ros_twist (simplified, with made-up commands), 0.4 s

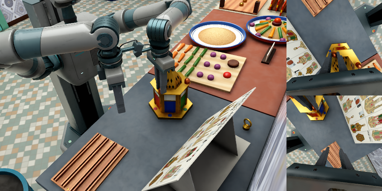R 604 -220 240, 0 0 -100, 82 -58 0, 42. L 599 4 152, 0 0 -100, -93 37 0, 22. Base. Camera 1076 -572 794, -53 52 -67, 75 66 -8

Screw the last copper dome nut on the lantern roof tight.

right_twist: {linear: {x: 0.000, y: 0.000, z: 0.000}, angular: {x: 0.00, y: 0.00, z: 0.00}}
right_gripper: {position: 0.042}
left_twist: {linear: {x: -0.001, y: 0.002, z: 0.000}, angular: {x: 0.00, y: 0.00, z: 0.01}}
left_gripper: {position: 0.037}
cmd_vel: {linear: {x: 0.000, y: 0.000}, angular: {z: 0.000}}
